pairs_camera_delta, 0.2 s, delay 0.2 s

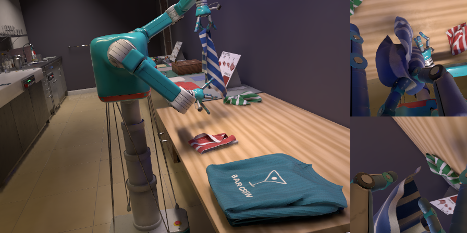R 205 -111 1730, 90 0 44, -43 -22 88, 46, tips 0 -30 123, 95 0 110, 0 30 124, -95 0 110. L 167 -464 1697, 19 96 19, 69 0 -73, 0, tips 0 8 121, 83 0 119, 0 -3 118, -84 0 118. Base. Camera 1357, -11 -95 -29

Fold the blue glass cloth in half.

R: position x=+17 y=-4 z=+15 rotation rx=+9.1 ry=+0.0 rz=+2.8 grip=-5 thumb thumb_x=+0 thumb_y=+2 thumb_z=-1 index index_x=+2 index_y=+0 index_z=-2 middle middle_x=+0 middle_y=-2 middle_z=-1 ring ring_x=-1 ring_y=+0 ring_z=-1 | L: thumb thumb_x=+0 thumb_y=-23 thumb_z=-19 index index_x=+2 index_y=+0 index_z=-1 middle middle_x=+0 middle_y=+28 middle_z=-26 ring ring_x=-1 ring_y=+0 ring_z=+0 | base forward=+0 left=+0 turn_left=+0.0
